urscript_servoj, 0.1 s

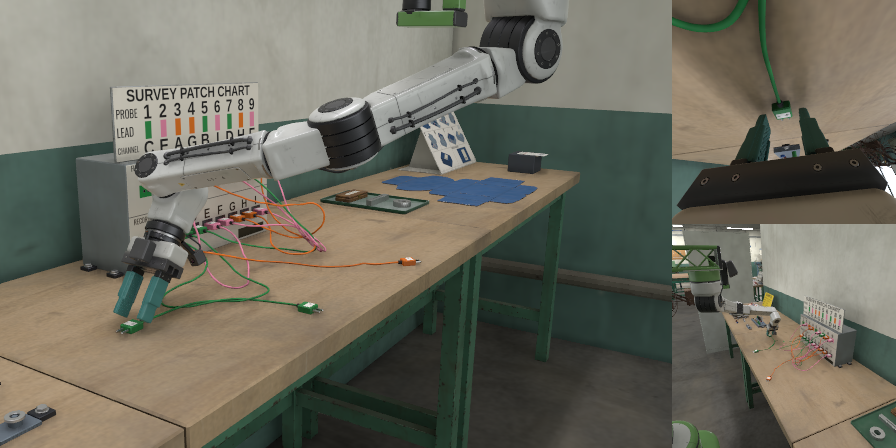R joints -66 69 91 53 -37 -76 -92, 806 467 31, -4 58 -82, -100 -6 1, 42. Torso joints 531. Base. Camera -16 1195 449, 50 -83 -24, -86 -52 2
servoj([-1.1470, 1.1990, 1.5809, 0.9334, -0.6402, -1.3226, -1.6003])
rq_move(142)
set_torso([0.531])
set_base([0.000, 0.000, 0.0000])

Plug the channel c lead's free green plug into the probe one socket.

servoj([-1.1267, 1.1829, 1.5733, 0.8930, -0.6273, -1.3046, -1.6099])
rq_move(229)
set_base([0.000, 0.000, -0.0001])
